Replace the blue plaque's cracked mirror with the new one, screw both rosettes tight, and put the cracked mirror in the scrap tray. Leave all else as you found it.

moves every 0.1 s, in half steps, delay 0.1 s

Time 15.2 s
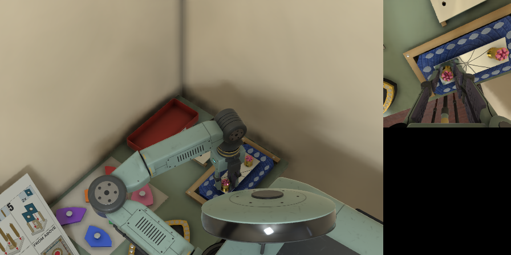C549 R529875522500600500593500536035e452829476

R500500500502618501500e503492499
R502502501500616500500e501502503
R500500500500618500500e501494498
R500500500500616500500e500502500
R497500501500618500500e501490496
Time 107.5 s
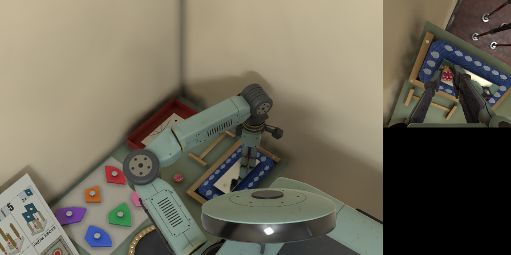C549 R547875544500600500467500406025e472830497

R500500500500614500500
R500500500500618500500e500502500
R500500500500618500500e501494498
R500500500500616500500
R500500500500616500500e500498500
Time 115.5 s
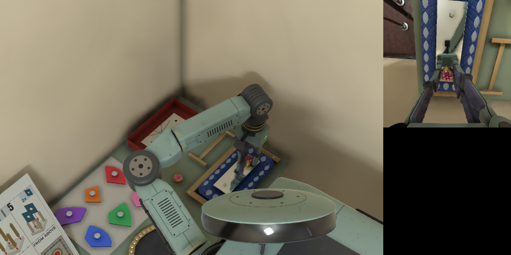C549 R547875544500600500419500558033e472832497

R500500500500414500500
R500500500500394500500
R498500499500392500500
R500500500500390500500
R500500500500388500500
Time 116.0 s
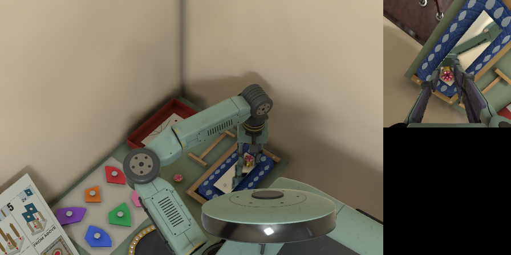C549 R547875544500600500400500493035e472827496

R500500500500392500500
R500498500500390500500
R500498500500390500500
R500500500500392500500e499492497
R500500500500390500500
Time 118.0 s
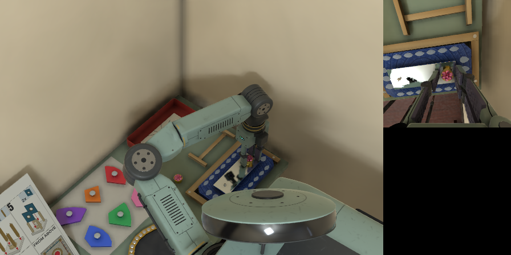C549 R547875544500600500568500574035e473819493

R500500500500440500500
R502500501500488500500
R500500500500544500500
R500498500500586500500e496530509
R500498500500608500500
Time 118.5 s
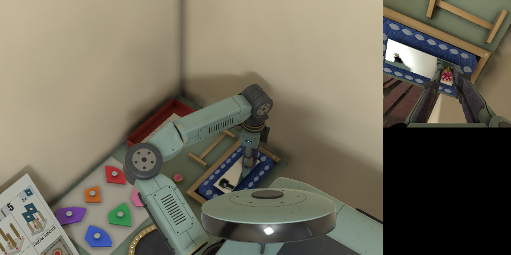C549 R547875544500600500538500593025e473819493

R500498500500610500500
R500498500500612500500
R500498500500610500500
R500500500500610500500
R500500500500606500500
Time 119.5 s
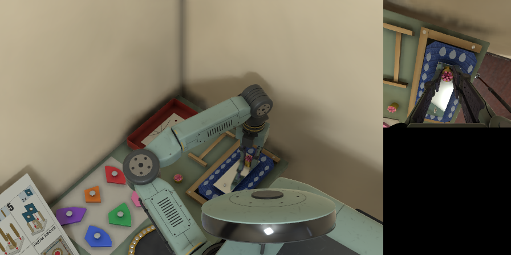C549 R547875544500600500590500457025e472829496

R500498500500540500500
R500498500500564500500
R500498500500592500500e500498500
R500500500500606500500e501490498
R500498500500610500500
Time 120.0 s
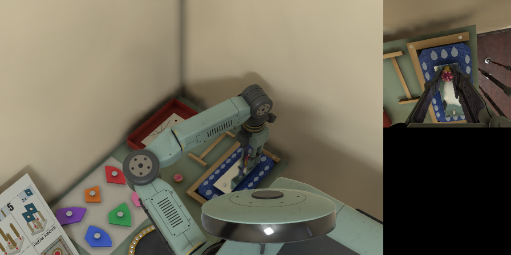C549 R547875544500600500557500418025e472830497

R500498500500610500500
R500498500500606500500e501494498
R500498500500590500500
R500498500500572500500
R500500500500560500500
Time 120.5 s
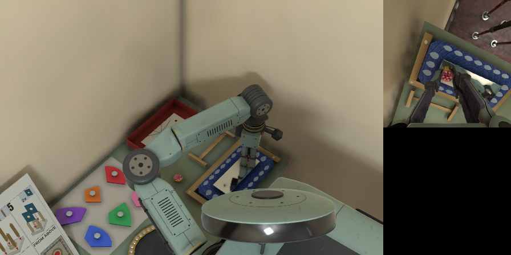C549 R547875544500600500468500405025e472829496

R500500500500560500500
R500498500500560500500e500500500
R500498500500556500500e500476493
R500500500500482500500e500500500
hold
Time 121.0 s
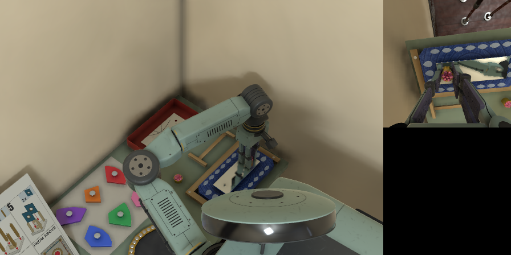C549 R547875544500600500424500435025e472829497

hold
hold
hold
R500500500500524500500e499490497
R500500500500550500500e499482494
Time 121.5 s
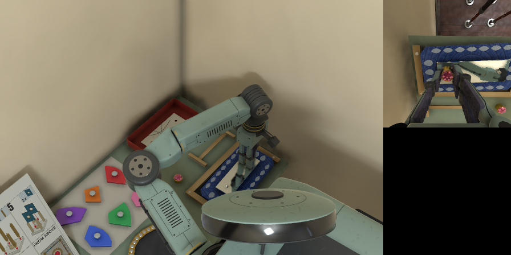C549 R547875544500600500436500423025e472831497

R500500500500562500500
R500500500500560500500
R500500500500540500500
hold
hold
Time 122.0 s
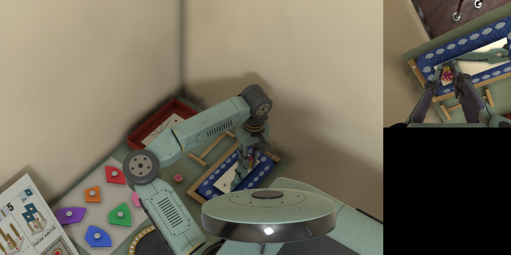C549 R547875544500600500410500456025e472830497

hold
R500500500500502500511
hold
hold
hold
hold
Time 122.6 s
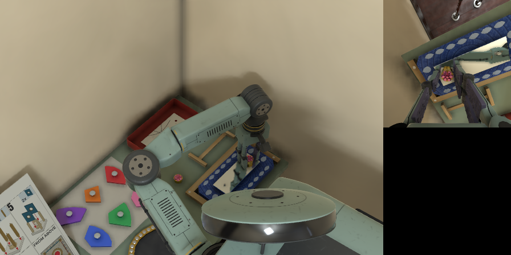C549 R547875544500600500410500457036e472830497

hold
R500490500
R500474500
R489464498500482500505
R471464493500450500500
R454476489499422502500
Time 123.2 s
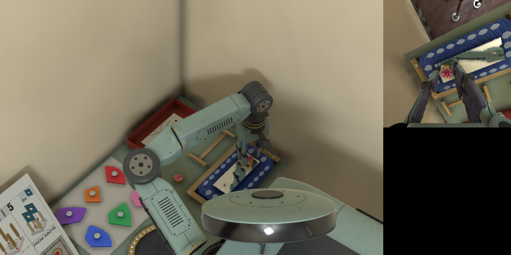C549 R547871544500600500411500454037e472828496

R448488487500410500500
R444496487500402500500
R445500485500404500500
R446500488500404500500
R444500487500402500500
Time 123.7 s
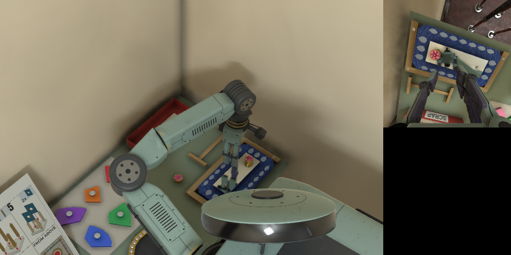C549 R534868541500600500470500405041e464821486

R446500488500404500500
R445500485500402500500e474484456
R445500485500402500500e472500462
R446500488500404500500e475496462
R446500488500404500500e477492458
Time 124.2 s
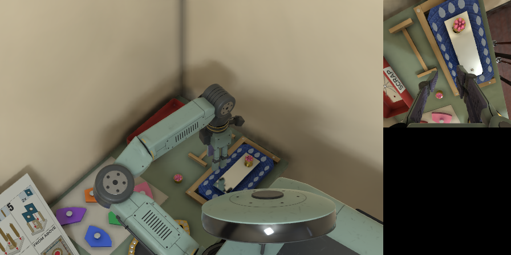C549 R520868538500600501553501416041e456817474

R447498486500404500500e477504463
R445500485498402499500e478502461
R444500487498402499500e478504461
R444502487499402502500e478508464
R444506487499402502500e480502461
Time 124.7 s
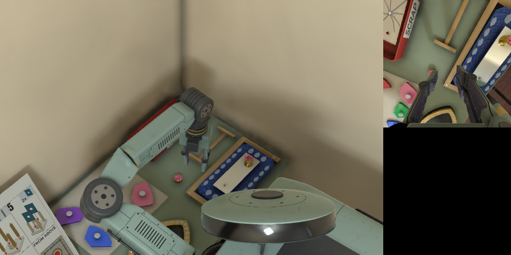C549 R506868534500600500599500485041e450817464

R452516490500414500500e487492462
R463530490500434500500e489494469
R478534493500458500500e492502483
R489526498
R497514501500496500500
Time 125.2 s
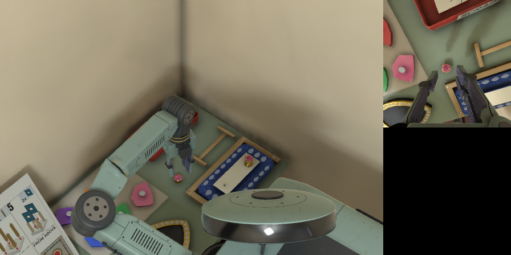C549 R495873532500600500587500550041e446817456

R500508500
R502504501
R500502500
R500502500
hold
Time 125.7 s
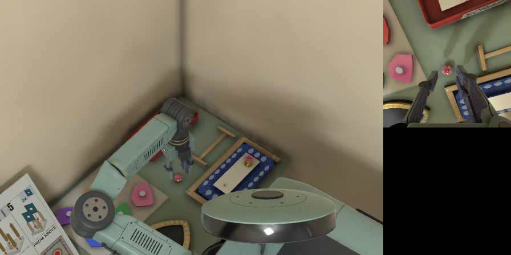C549 R495875532500600500586500552041e446818456

hold
hold
R500514500
R501528503501502503500
R501538503
R500534500
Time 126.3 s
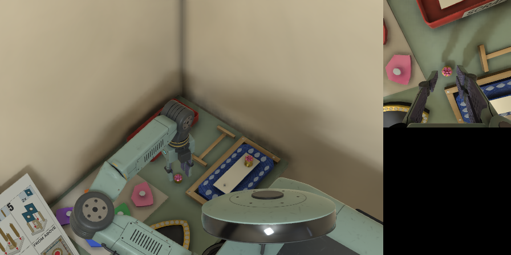C549 R494878532500600500586500551041e445819456

R501522498
hold
R500500500
R500500500500500500476
hold
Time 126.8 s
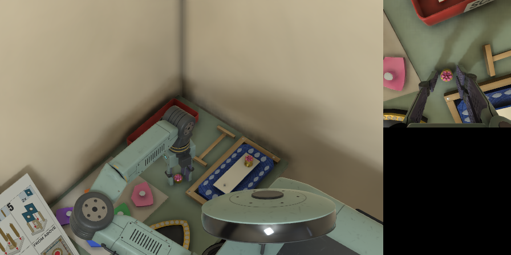C549 R495883532499600500586501551041e445821457

R500500500
hold
hold
hold
hold
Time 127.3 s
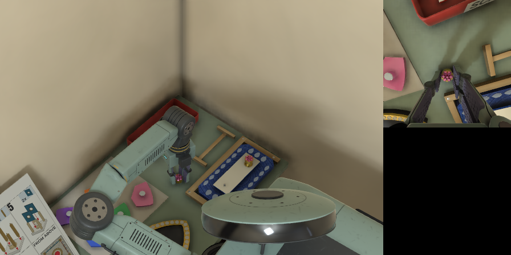C549 R495883532499600500586501551025e445821457

hold
R500478500
R503456499500496500500e504488498
R523432494500476500500e506492506
R549424487501452498500e516476513
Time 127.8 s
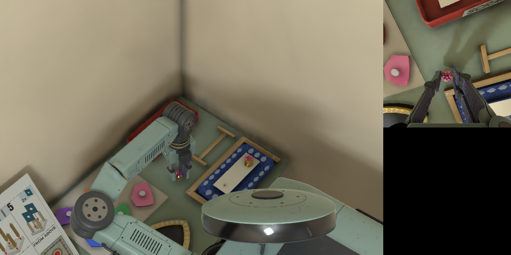C549 R495877532499600500585501553025e445819456

R578440480500426500500e529450517
R595470472498408499500e537440520
R604492470500400500500e534462532
R601502471501400498500e525496545
R586514475499414497500e515528553
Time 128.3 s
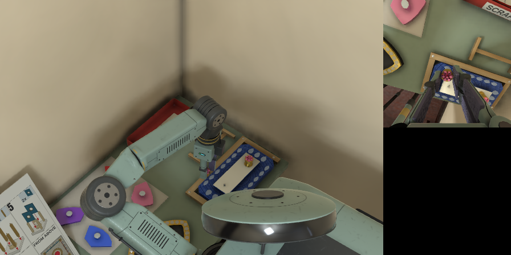C549 R517867525498600501528500596025e452809461

R568524480499430497500e512538554
R540524490498460499500e503536538
R515518496500484500500e497528519
R500512500e494522508
R500506500e496510502
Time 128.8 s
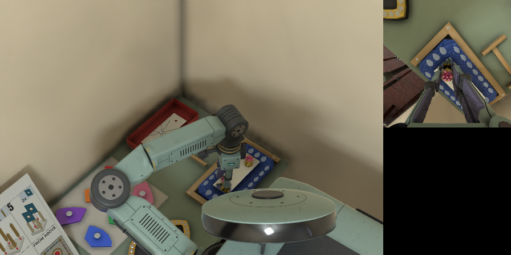C549 R529872522499600500486500599025e455816472

R502504501
hold
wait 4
R497500501
R497504501
R498506499
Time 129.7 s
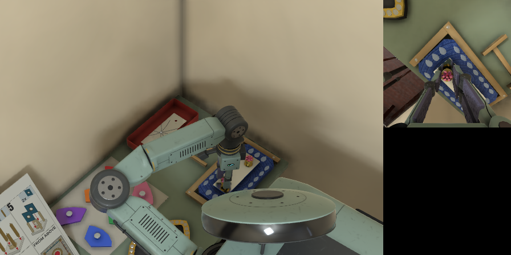C549 R529872522499600500487500599025e454817472

R500510500
R500510500
R500508500
R500498500
hold
